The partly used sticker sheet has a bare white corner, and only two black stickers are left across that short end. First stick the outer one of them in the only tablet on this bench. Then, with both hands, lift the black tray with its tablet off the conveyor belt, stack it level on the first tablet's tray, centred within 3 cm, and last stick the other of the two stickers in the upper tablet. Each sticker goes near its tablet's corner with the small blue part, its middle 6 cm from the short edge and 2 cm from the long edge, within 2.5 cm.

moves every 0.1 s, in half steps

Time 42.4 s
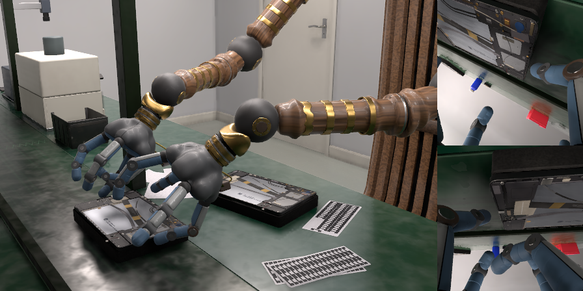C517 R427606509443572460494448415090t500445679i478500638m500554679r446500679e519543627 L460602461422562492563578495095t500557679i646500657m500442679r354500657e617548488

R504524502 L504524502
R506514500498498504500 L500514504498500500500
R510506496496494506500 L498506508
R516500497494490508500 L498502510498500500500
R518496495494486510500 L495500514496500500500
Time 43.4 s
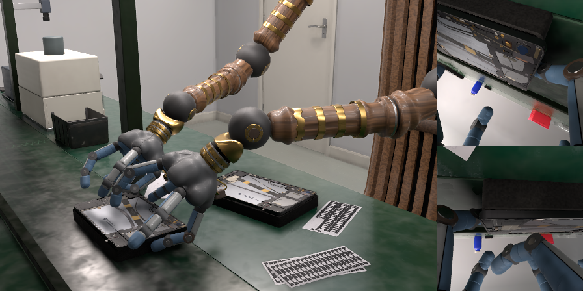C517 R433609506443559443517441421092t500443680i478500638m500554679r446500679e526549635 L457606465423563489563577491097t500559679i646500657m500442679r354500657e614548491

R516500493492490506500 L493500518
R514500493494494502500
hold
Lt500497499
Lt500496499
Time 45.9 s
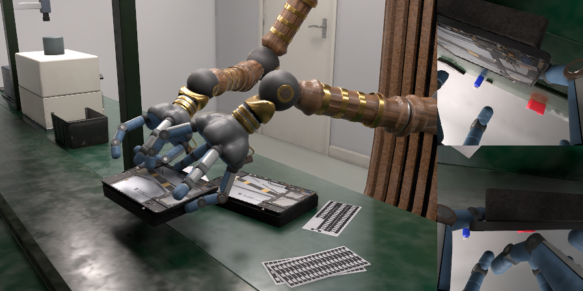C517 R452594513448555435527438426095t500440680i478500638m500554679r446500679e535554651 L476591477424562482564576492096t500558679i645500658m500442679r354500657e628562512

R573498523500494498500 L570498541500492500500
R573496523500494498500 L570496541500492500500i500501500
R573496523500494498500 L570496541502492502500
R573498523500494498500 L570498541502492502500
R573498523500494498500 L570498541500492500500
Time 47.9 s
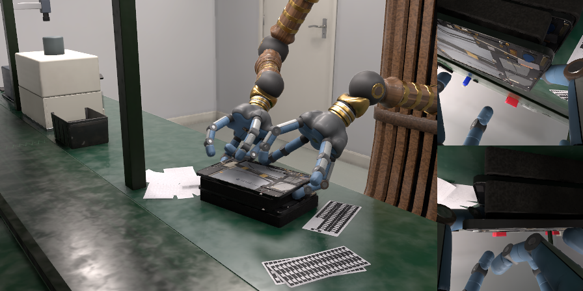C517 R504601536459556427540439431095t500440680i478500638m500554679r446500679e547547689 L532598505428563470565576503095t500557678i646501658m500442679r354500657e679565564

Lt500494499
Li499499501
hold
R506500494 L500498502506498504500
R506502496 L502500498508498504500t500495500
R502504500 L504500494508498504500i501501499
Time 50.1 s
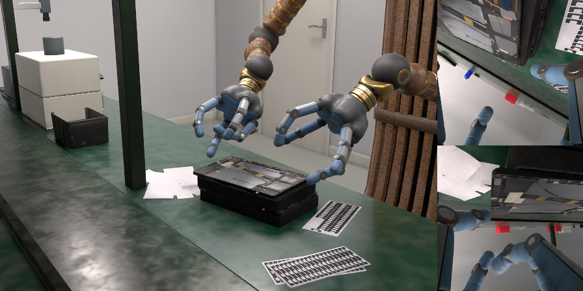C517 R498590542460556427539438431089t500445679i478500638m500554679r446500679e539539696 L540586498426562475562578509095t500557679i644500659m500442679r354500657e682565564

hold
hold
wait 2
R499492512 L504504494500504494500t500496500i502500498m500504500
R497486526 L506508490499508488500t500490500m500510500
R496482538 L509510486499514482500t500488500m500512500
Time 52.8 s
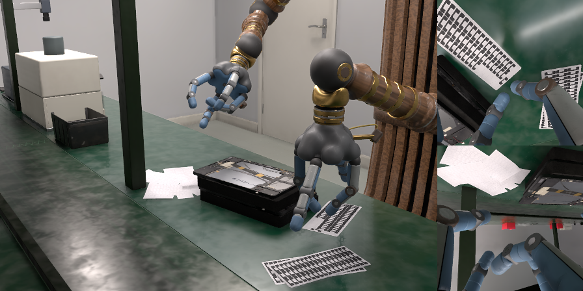C517 R492577571460556427539438431089t500445679i478500638m500554679r446500679e541515721 L551607481500600500585500447010t500515679i646500657m500485679r354500658e640568526

Lr500500499
hold
hold
L496510504500502500500r499500500
L492520510500506500500
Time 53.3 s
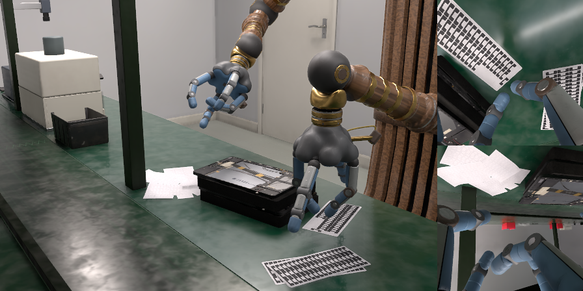C517 R492577571460556427539438432089t500445679i478500638m500554679r446500679e541515721 L550608482500600500584500446010t500515679i646500657m500485679r353500656e640567526

L487530515500508500500
L487538515500508500500
L494534510
L500524502
L502512500
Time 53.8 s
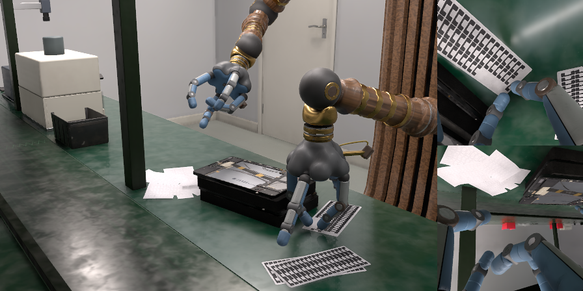C517 R492577571460556427539438432089t500445679i478500638m500554679r446500679e541515721 L548617485501600500582499442010t500515679i646500657m500485679r354500658e640568527

hold
hold
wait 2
L502502498
L504506498
L504508500
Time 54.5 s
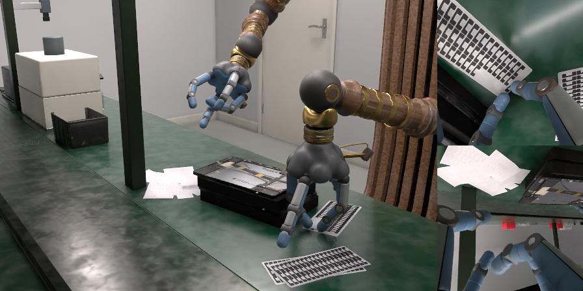C517 R492577571460556427539438432089t500445679i478500638m500554679r446500679e541515721 L548617485500600500582500442010t500515679i646500657m500485679r354500658e640568527

L502508500
L502508500500502500500
hold
Lm500499501
R502498498
Lt500501501
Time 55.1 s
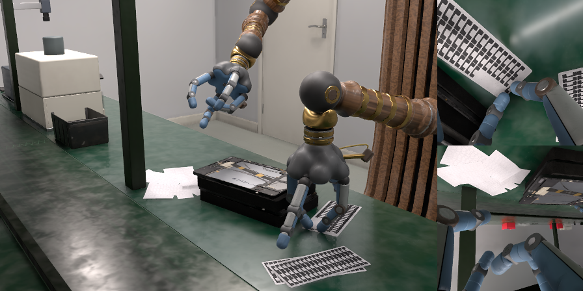C517 R492577571460556427539438432089t500445679i478500638m500554679r446500679e541515721 L548618484500600500581500442009t500514678i646500657m500486678r354500658e640568527

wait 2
Lt500499500i500500501m500501500
Lt500496498i496500504m500506497r502500502
Lt500495497i493500506m500507496r507500506
Li491500508m500506497r510500508
Li491500507r509500507
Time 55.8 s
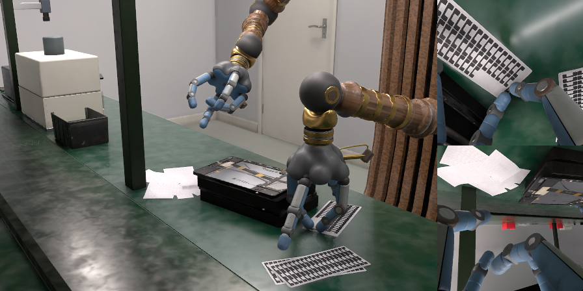C517 R492577571460556427539438432089t500445679i478500638m500554679r446500679e541515721 L548618484500600500581499442005t500512677i639500664m500488677r360500663e640568527

Li494500504r508500506
Li496500503r508500505
Li495500503r507500505
Li495500503r506500504
Li497500502r505500503
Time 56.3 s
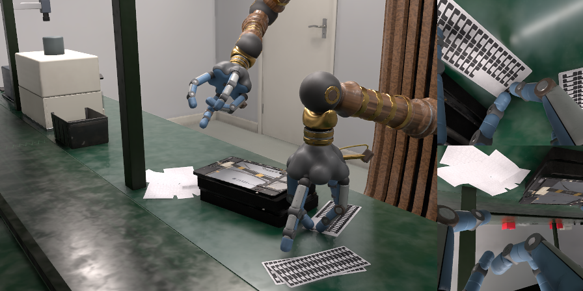C517 R492577571460556427539438432089t500445679i478500638m500554679r446500679e541515721 L548618484500600500581500442005t500513677i629500670m500488677r371500671e640568527

Lt500497499i496500502m500505498r502500501
Lm500504498
L504504500i498500501r501500500
L504502500i498500501r501500500
L504500500t500498499
L502498500i499500500
L502490500
L502480500i501500499
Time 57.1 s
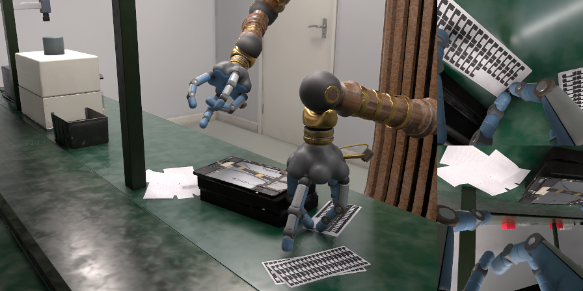C517 R492577571460556427539438432089t500445679i478500638m500554679r446500679e541515721 L548617484500600500581500442005t500512678i624500673m500488678r375500673e640568527

L502470500r499500499
L502466500
L504476500
hold
hold
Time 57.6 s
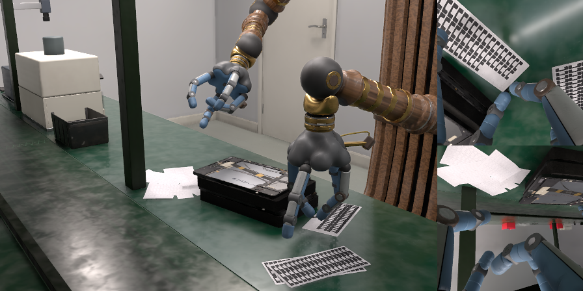C517 R492577571460556427539438432089t500445679i478500638m500554679r446500679e541515721 L548611485500600500581500442005t500512678i625500672m500488678r374500672e639567526

L502500500
hold
hold
Le500498490
hold
Le503500486
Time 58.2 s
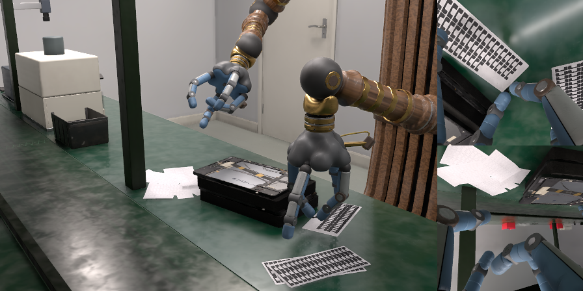C517 R492577571460556427539438432089t500445679i478500638m500554679r446500679e541515721 L548611485500600500581500442005t500512678i625500672m500488678r374500672e640567525

L502500500500500500500
Le503498486
hold
Le503498484
hold
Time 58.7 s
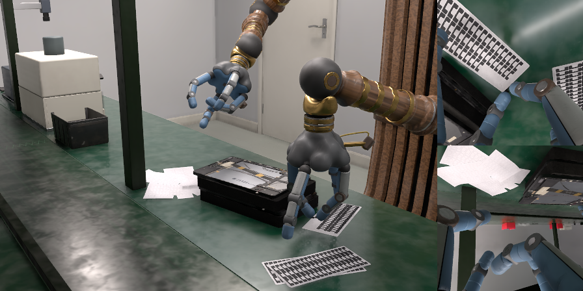C517 R492577571460556427539438432089t500445679i478500638m500554679r446500679e541515721 L548611485501600499581499442005t500512678i625500672m500488678r374500672e641567522

Le503498482
L502498500
Le505498482
hold
Le505496478
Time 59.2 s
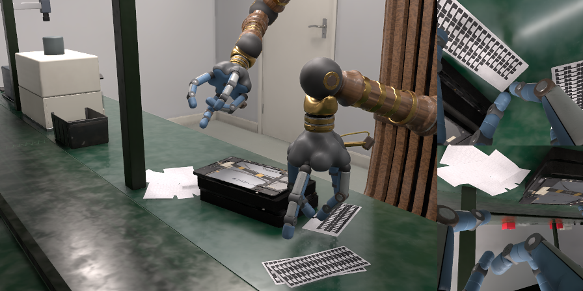C517 R492577571460556427539438432089t500445679i478500638m500554679r446500679e541515721 L548611485500600500581499442005t500512678i625500672m500488678r374500672e642567519

Le507496474
Le505496476
Le505496476
Le505494474
Le507494472
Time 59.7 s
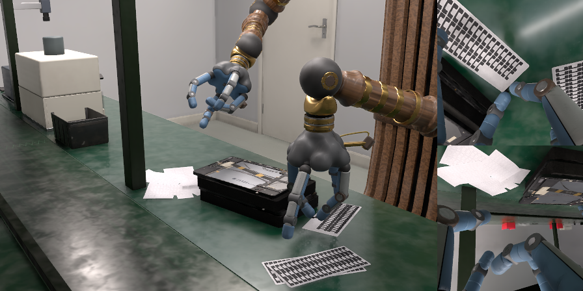C517 R492577571460556427539438432089t500445679i478500638m500554679r446500679e541515721 L548611485501600499581499442005t500512678i625500672m500488678r374500672e644566513

Le507492470
Le507492468
Le508492466
Le508490462
Le508488460
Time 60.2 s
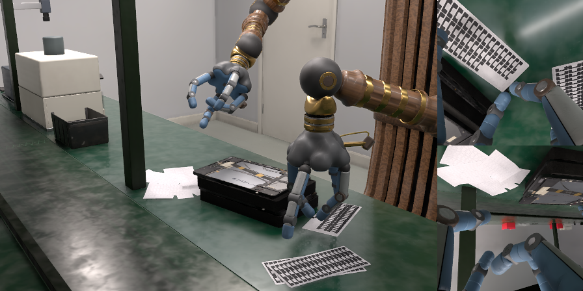C517 R492577571460556427539438432089t500445679i478500638m500554679r446500679e541515721 L548611485500600499581499442005t500512678i625500672m500488678r374500672e647564505

Le508486458
Le506484456
Le506484454
Le506482452
Le506478452
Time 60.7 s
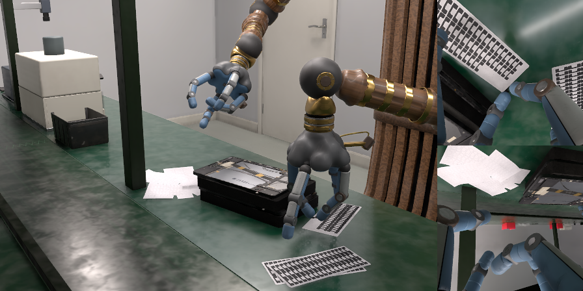C517 R492577571460556427539438432089t500445679i478500638m500554679r446500679e541515721 L548611485501600499582499442005t500512678i625500672m500488678r374500672e649560494

Le504476452
Le502474450
Le502474450
Le500472450
Le500470450
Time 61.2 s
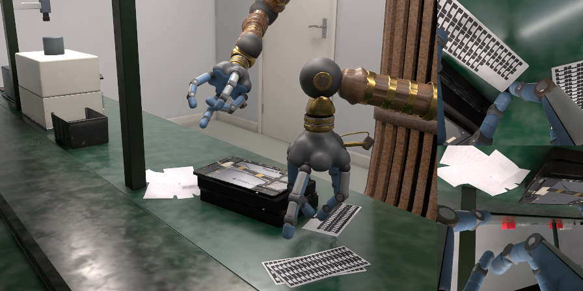C517 R492577571460556427539438432089t500445679i478500638m500554679r446500679e541515721 L548611485501600499582499442005t500512678i625500672m500488678r374500672e651553481

Le498466450
Le496464452
Le494464452
Le492462454
Le492460454
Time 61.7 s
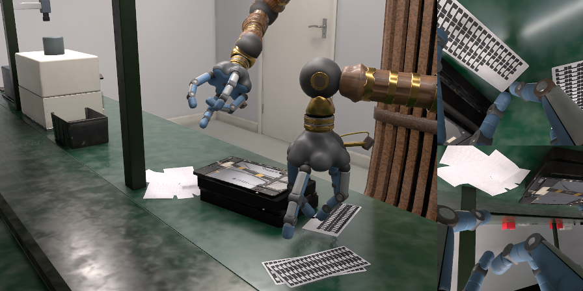C517 R492577570460556427539438432089t500445679i478500638m500554679r446500679e541515721 L548611485501600499582499442005t500512678i625500672m500488678r374500672e650544468

Le490458455
Le488458457
Le486456457
Le484456459
Le484454461
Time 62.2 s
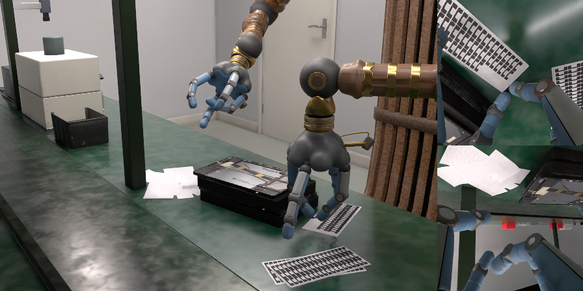C517 R492577570460556427539438431089t500445679i478500638m500554679r446500679e542515721 L548611485501600499582499442005t500512678i625500672m500488678r374500672e647532456

L504494500e484454465
L504478500e489466475
L502458500
L502438502
L500430508
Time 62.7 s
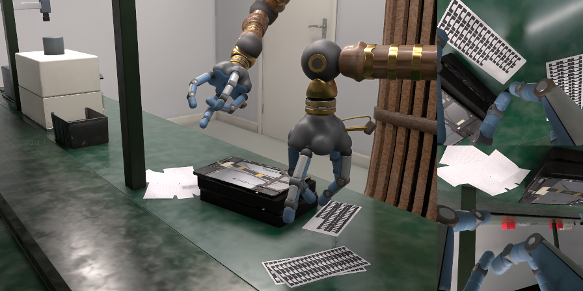C517 R492577570460556427539438432089t500445679i478500638m500554679r446500679e542515721 L548601485500600500582500442005t500512678i625500672m500488678r374500672e645523449

L493442532500502500500
L485462555500504500500
L485482571500506498500
L482494579500506498500e443500515
L482500581500506500500e439492511
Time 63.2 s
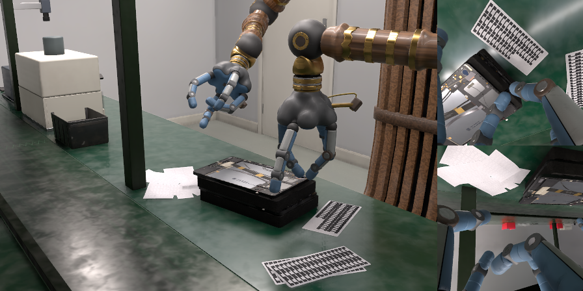C517 R492577570460556427539438431089t500445679i478500638m500554679r446500679e541515721 L543594502501600499579499439005t500512678i625500672m500488678r374500672e635522451

L482500577502506500500e441496517
L484500577502506500500e447508526
L484500577500506500500e446512532
L482504577e446514534
L485508569500504502500
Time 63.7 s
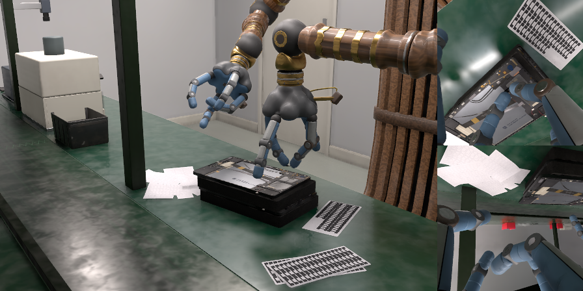C517 R492577571460556427539438431089t500445679i478500638m500554679r446500679e542515721 L538595523502600499576498435005t500512678i625500672m500488678r374500672e620524458

L492520544
L499526516
L504524502
L502516498
L502508498
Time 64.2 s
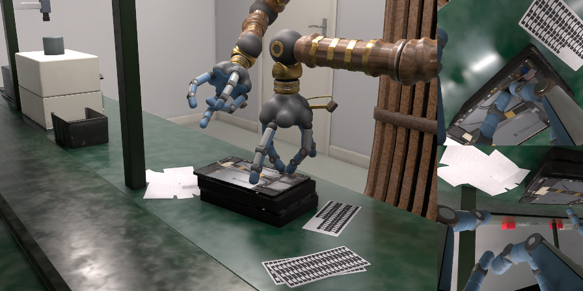C517 R492577570460556427539438431089t500445679i478500638m500554679r446500679e541515721 L537600527501600499575499434005t500512678i625500672m500488678r374500672e617527462

L502504500
L502502500
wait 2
Li502500499m500503498r499500500
Lt500501499i507500496m500500499r494500496
Lt500504500i515500490m500496500r486500490
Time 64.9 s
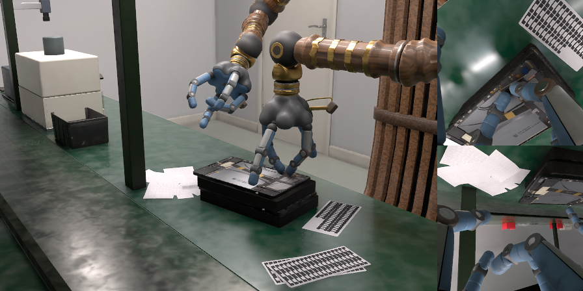C517 R492577571460556427539438432089t500445679i478500638m500554679r446500679e541515721 L537601527501600499575499434005t500513677i629500670m500488677r371500670e617527462

Lt500506501i518500487m500493501r482500487
Lt500506502m500493502
Li507500494
Lt500504501
Lt500503501r499500499
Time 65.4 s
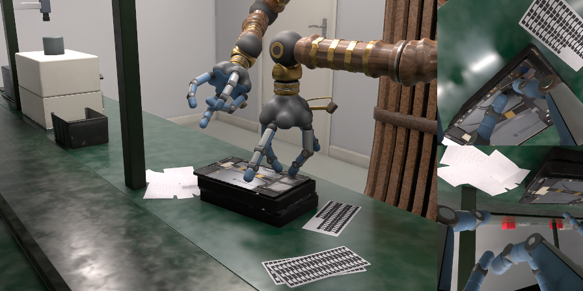C517 R492577571460556427539438432089t500445679i478500638m500554679r446500679e541515721 L537601527501600499575499434019t500520679i645500658m500481679r355500658e617527462

Lt500501500
Lt500499500
hold
L502496500
L502490500
L502482500502500502500
L498482506508500508500
